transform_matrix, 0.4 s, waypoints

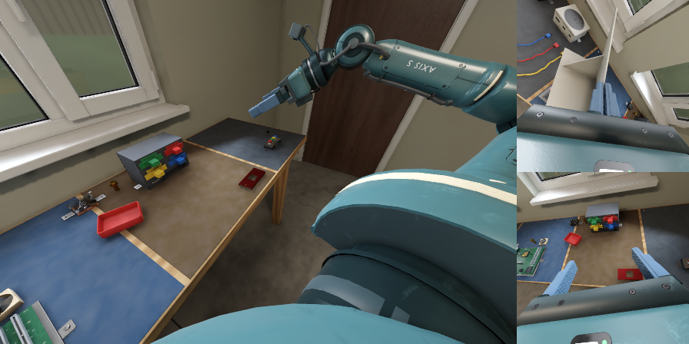R 417 -358 331, 72 43 -55, 51 -86 0, 100. L 244 547 436, 71 27 -65, 66 -56 50, 2. Base. Head -42 38. Camera 93 -56 463, 59 -53 -62, -67 -75 0
right matrix: 0.473 0.512 0.717 0.417 0.284 -0.859 0.426 -0.358 0.834 0.002 -0.552 0.331; gripper: 0.100
left matrix: 0.230 0.662 0.713 0.244 0.783 -0.561 0.268 0.547 0.578 0.497 -0.647 0.436; gripper: 0.002
base: 0.000 0.000 0.000
head: -0.729 0.664

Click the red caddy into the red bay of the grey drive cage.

right matrix: 0.474 0.512 0.717 0.418 0.283 -0.859 0.427 -0.360 0.834 0.000 -0.551 0.330
left matrix: 0.227 0.660 0.716 0.244 0.785 -0.559 0.267 0.545 0.577 0.501 -0.645 0.438; gripper: 0.000
base: 0.006 -0.048 -0.194
